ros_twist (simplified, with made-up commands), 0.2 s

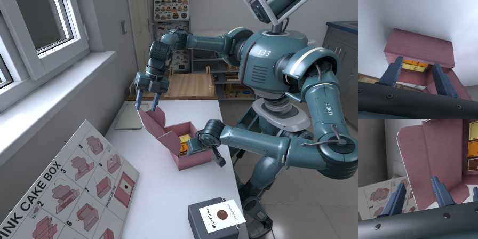R 576 4 261, 36 0 -93, -93 -1 -36, 50. L 418 127 93, 0 -58 -82, 100 0 0, 57. Base. Camera 675 696 641, -26 -80 -54, -94 34 -4

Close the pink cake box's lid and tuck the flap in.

right_twist: {linear: {x: 0.046, y: 0.002, z: -0.058}, angular: {x: 0.02, y: -0.06, z: -0.02}}
right_gripper: {position: 0.040}
left_twist: {linear: {x: 0.001, y: -0.008, z: -0.045}, angular: {x: 0.00, y: 0.00, z: 0.00}}
left_gripper: {position: 0.057}
cmd_vel: {linear: {x: 0.000, y: 0.000}, angular: {z: 0.00}}
